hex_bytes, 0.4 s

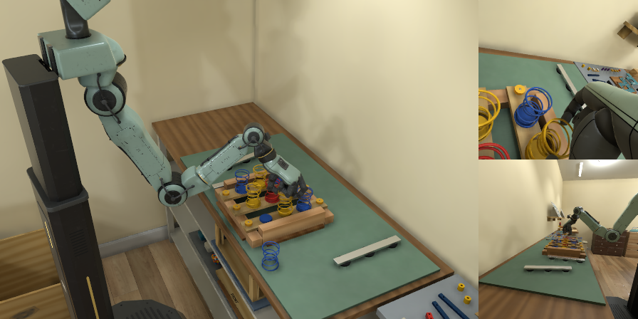R 158 969 1330, -2 100 4, 91 4 -42, 33, tips 21 20 134, 21 90 132, 8 54 78, -13 50 69. Camera 1112, 0 52 85, 100 1 0

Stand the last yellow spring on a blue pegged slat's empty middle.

7F68088918148157FFD96800800800800800800800800800800800800
